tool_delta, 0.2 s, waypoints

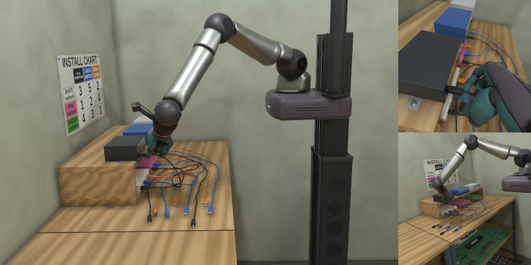R -190 352 1193, -47 88 9, 18 0 98, 0, tips 16 41 106, 19 56 108, 6 45 62, -10 42 56, -22 42 51. Base. Camera 496, -1 22 97, 100 5 0

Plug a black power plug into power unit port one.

R500500500500500500501t504513492i504485490m500499505r500499502l501499500 B500500500
